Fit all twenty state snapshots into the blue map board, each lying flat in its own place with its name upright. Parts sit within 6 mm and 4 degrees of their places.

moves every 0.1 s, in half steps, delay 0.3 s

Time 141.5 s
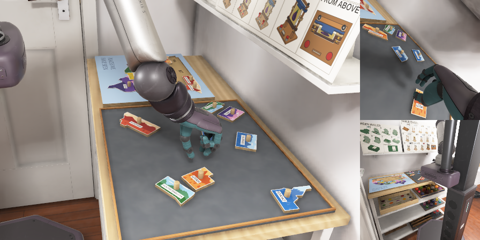C530 R519615411504600502587495549020t515529624i524564625m506565625r490540566l478539560e459489419

R503506474500502500500
R499506486
hold
hold
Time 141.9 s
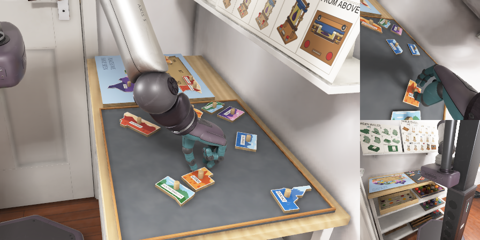C530 R521617403504600503588495548020t515529624i524564625m506565625r490540566l478539560e460492416

hold
R498498502
hold
R498498504
R498498504
R498498504
hold
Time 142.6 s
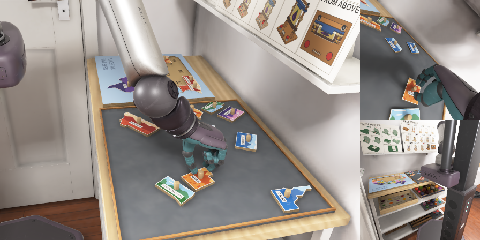C530 R521617403505600503588495547020t515529624i524564625m506565625r490540566l478539560e460493416

hold
hold
R496510500t500505500i500497501m500496501
R496520500
R496524500t500505500i500495500m500495500
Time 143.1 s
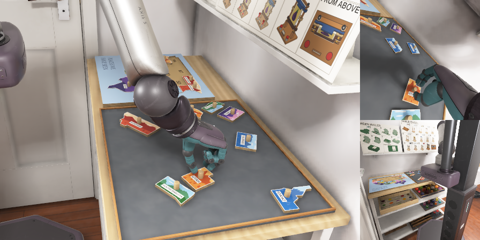C530 R521617403505600503588495547020t515529624i524564625m506565625r490540566l478539560e460493416

R498520500t500505500i500493500m500494500
Rt500505500i500494500m500494500
Rt500505500i500494500m500495500
Rt500502499i499497499m500499499
